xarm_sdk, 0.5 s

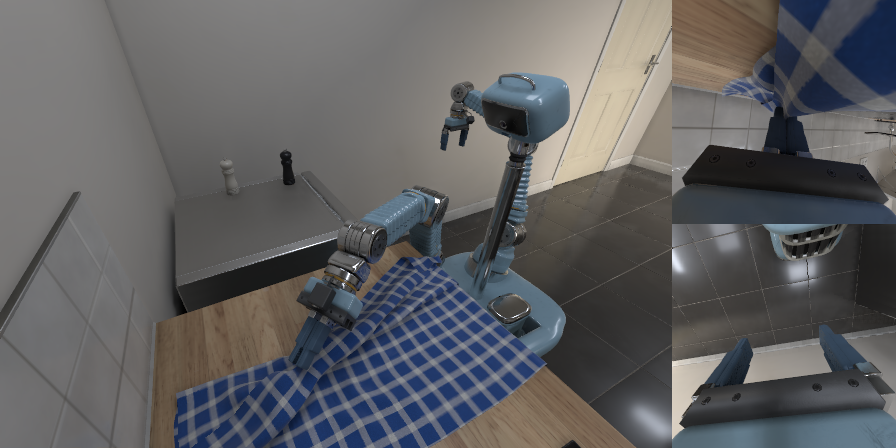R 424 -202 931, 0 0 -100, 0 100 0, 94. L -285 753 961, -46 74 -48, -86 -51 5, 5. Camera -575 806 1405, 77 -33 -55, -41 -91 -4
right.set_servo_cartesian([424.1, -201.9, 931.2, -180.0, -0.1, 179.9])
right.set_gripper_position(850)
left.set_servo_cartesian([-284.6, 752.7, 961.5, 173.8, 60.9, -65.0])
left.set_gripper_position(46)

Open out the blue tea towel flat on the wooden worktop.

right.set_servo_cartesian([424.0, -201.8, 931.2, -180.0, -0.1, 179.9])
left.set_servo_cartesian([-273.1, 754.2, 990.2, 170.4, 65.0, -69.4])
left.set_gripper_position(59)
